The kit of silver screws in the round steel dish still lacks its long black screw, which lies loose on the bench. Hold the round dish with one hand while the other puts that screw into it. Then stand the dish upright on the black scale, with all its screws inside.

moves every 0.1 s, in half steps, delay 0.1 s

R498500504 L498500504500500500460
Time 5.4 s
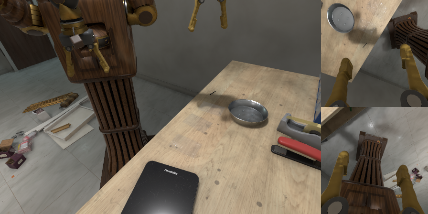C537 R437558385500600500401500487101e364482396 L538537413499600500401499488100e471455441

L507502504500498500460
L518512505499496502460
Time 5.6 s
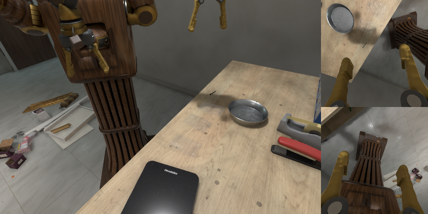C537 R437558385500600500401500487101e364482396 L538537413499600500401499488083e471455441

L538530504497490505460
L562550506495484509460
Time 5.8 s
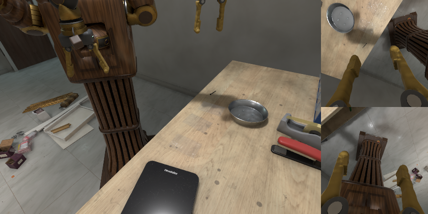C537 R437558385500600500401500487101e364482396 L540539413498600499401498486044e474455440

L585568506493478512476
L600580508493476514500e644546450
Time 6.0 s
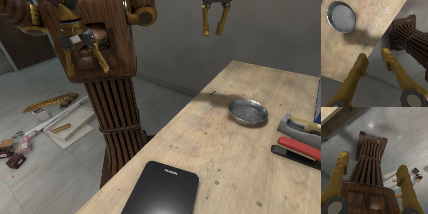C537 R437558385500600500401500487101e364482396 L546544413495600498402494480020e483456439

L607588507491474513500e652560452
L611590509491472513500e653572459
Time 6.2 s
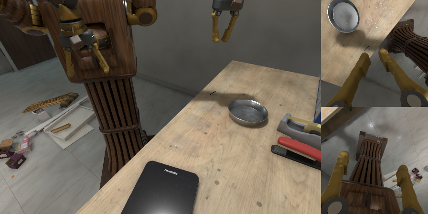C537 R437558385500600500401500487101e364482396 L555551414490599495404489474020e495459436

L611590509491472513500e651582467
L613590510490470515500e646594476
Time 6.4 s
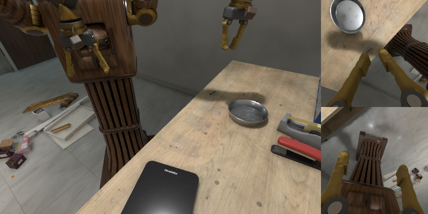C537 R437558385500600500401500487101e364482396 L564558414487599492407485466020e507464435

L613592508490470515500
L613592508491470513500
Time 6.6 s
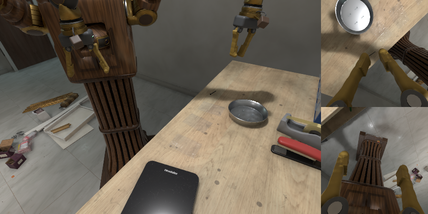C537 R437558385500600500401500487101e364482396 L573566414483598489411479459020e519471435

L610592506491472513500
L608592505491472513500
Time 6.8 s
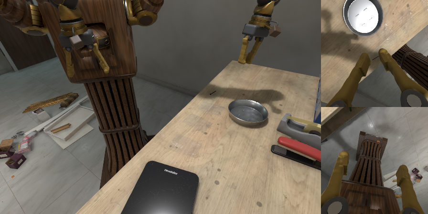C537 R437558385500600500401500487101e364482396 L582573414479597485416475453020e530479436

L598600500490470515500
L581610493489468517500
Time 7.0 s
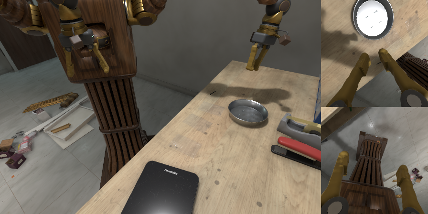C537 R437558385500600500401500487101e364482396 L591581414476595481421470447020e539489438

L555616486489468517500
L526616480490468515500e547638498
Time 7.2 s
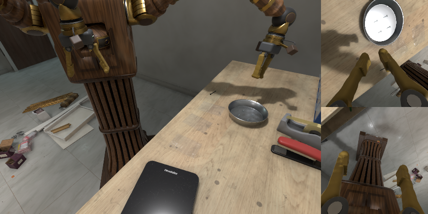C537 R437558385500600500401500487101e364482396 L596591413473593477428464441020e547501440

L505598478492474511500
R498498504 L491572479494480508500
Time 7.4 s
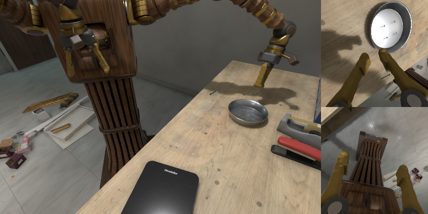C537 R437558385500600500401500487101e364481396 L598600411471592473434460436020e550510441

L487542486
L490518493
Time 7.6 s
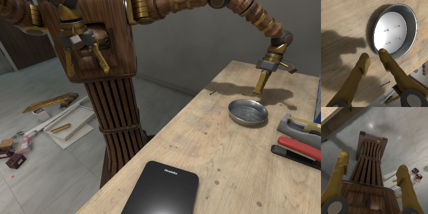C537 R437558385500600500401500487101e364481396 L597605409470591470438458434020e551513441

hold
L496498503498498499500
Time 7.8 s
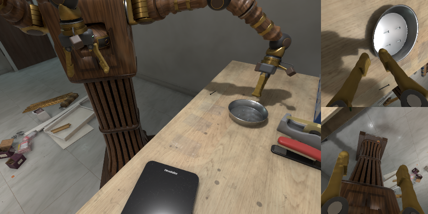C537 R437558385500600500401500487101e364481396 L596606409471591470438458434020e551514441

hold
hold
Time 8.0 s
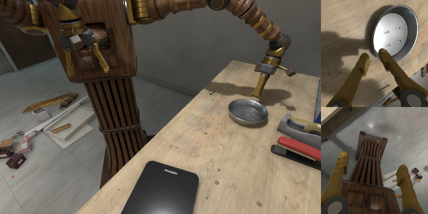C537 R437558385500600500401500487101e364481396 L596606409471590469438457434020e551513441

hold
hold
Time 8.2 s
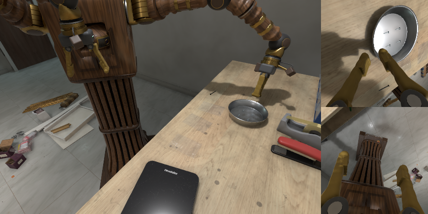C537 R437558385500600500401500487101e364481396 L596606409471590469439457434020e551513441

hold
hold
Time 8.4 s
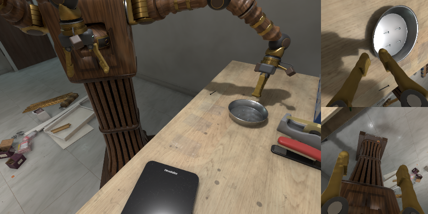C537 R437558385500600500401500487101e364481396 L596606409471590469439457434020e551513441

L495496504
hold
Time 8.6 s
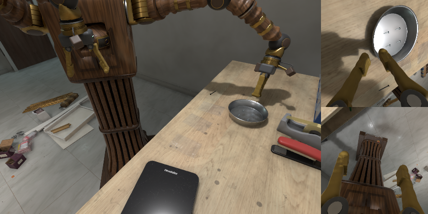C537 R437558385500600500401500487101e364481396 L596606409471590469439457434020e551513441

hold
hold
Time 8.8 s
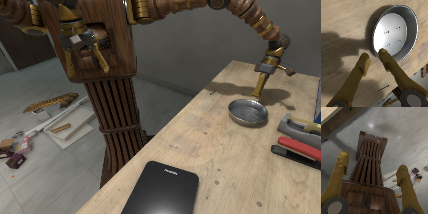C537 R437558385500600500401500487101e364481396 L596606409471590469439457434020e551513441

L496506500
L493520496
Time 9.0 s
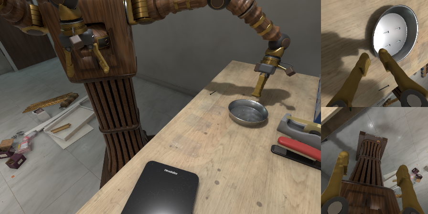C537 R437558385500600500401500487101e364481396 L596606409471590469438457434020e551513441

L489536490
L486544488
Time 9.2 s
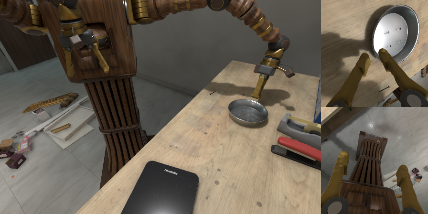C537 R437558385500600500401500487101e364481396 L596609408471590469439457434020e551515440

L486542488
L487536491
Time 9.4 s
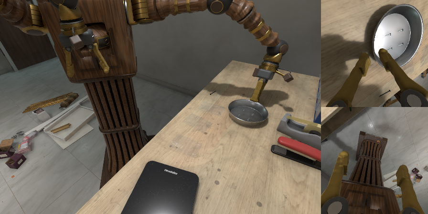C537 R437558385500600500401500487101e364481396 L595613406471590469439457434020e551518439

L490522497
hold
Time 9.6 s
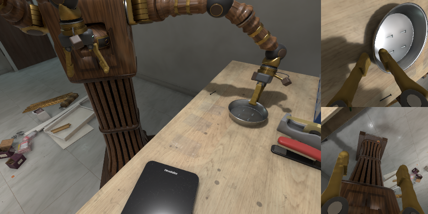C537 R437558385500600500401500487101e364481396 L594616405471590469439457434020e551520439

L496500503
hold
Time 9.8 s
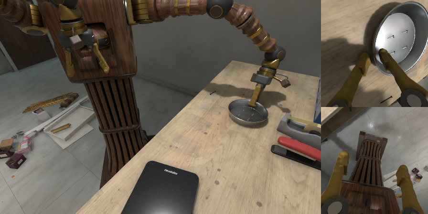C537 R437558385500600500401500487101e364481396 L594617405471590469439457434020e551520439

hold
hold
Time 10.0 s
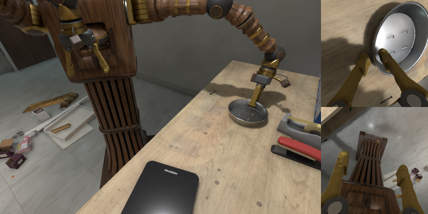C537 R437558385500600500401500487101e364481396 L594617405471590469439457434020e551520439

L498496504500500500480
hold
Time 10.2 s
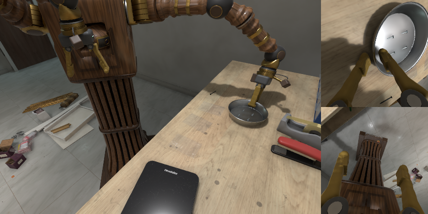C537 R437558385500600500401500487101e364481396 L594617405471590469439457434017e551520439

hold
L497496505
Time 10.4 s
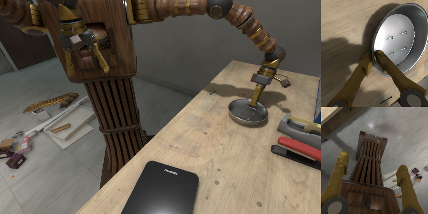C537 R437558385500600500401500487101e364481396 L594617405471590469439457434004e551520439

hold
hold
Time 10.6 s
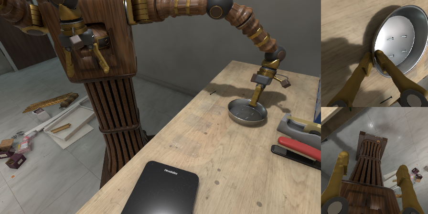C537 R437558385500600500401500487101e364481396 L594617405471590469439457434003e551520439

R505502503501500498460 L497484505
R515504501499498497460 L498468504
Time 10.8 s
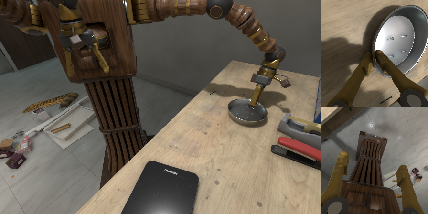C537 R437558385500600500401500487101e364482396 L594616405471591469439457433003e551520439

R532510499501498494460 L496438503
R548516496501496489460 L490416502500502500500
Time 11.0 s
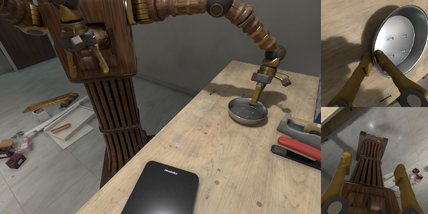C537 R439559385501600500401501487072e366482395 L594613405471591469439458433003e550517439

R567522493503496486460 L472406494500510500500
R581530488502494483466 L451412485500518500500e461436463
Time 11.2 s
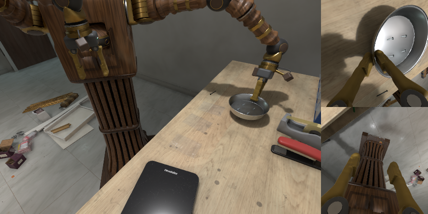C537 R444561384504600501401504486050e369485394 L593606405471591469438458434003e549510439

R591532487503492481500 L424436478500530500500e452446450
R596534485504492480500 L402462471500538500500e448460441
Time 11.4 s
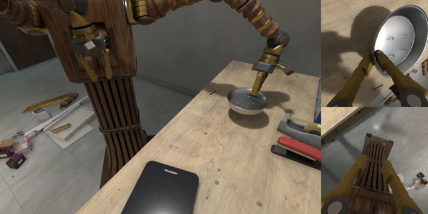C537 R451563383509600502402509484027e373488392 L588600403469591471433458439003e546503437

R598534486504492480500 L387484465499544502500
R600534487504492480500 L381494464501548503500
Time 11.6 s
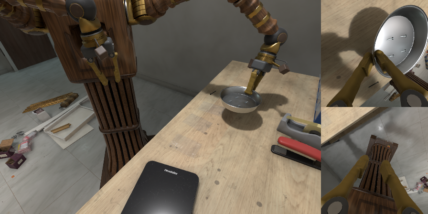C537 R459566381514599504403515482027e378493391 L579598400467591475426458447003e541498433

R600536487502492479500 L379498463501548503500
R599536489502492479500 L376498464501548503500
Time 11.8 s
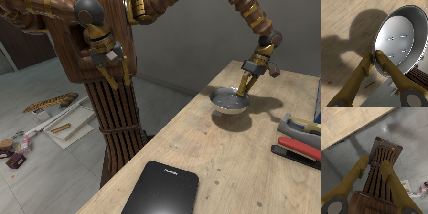C537 R467569380519598506404520480027e383498390 L570598397463591480420458457003e537495430

R595542491502494479500 L376498464499548502500e436494437
R591548494503494477500 L376498464499548502500
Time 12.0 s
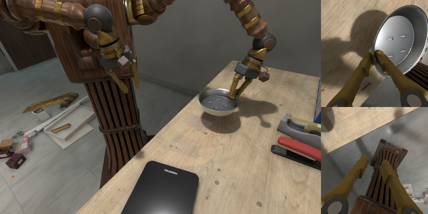C537 R475572378524597507406525478027e388503390 L559598394461591485415458468003e532493426

R582558498503492477500 L379500463500548500500
R573564503503492477500 L381500464501546503500
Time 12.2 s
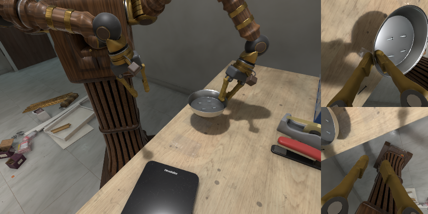C537 R483577378530595509408531477027e393509390 L550598391459591491411458480003e527491423

R558564506503492481500 L387500465501544503500
R545560510502494483500 L398498471499540502500
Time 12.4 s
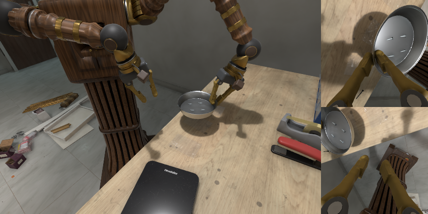C537 R488582378535593511410537475027e396515390 L540599387458591497410458492003e522489420

R528546510 L421498478499530502500
R518532509500498491500 L444498486500522500500e460524461
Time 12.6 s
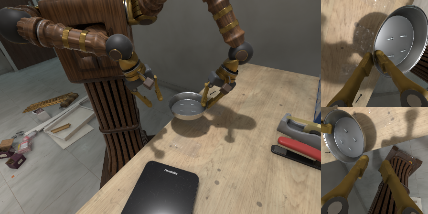C537 R491587378538592513412540474027e398519391 L533599385458591501409458501003e518488417

R507516508 L470498493
L485498499
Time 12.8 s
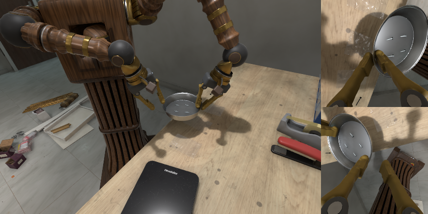C537 R492589378540591513413542473027e398521391 L529599384458591503409458505003e515488416

hold
L498496504499500502500
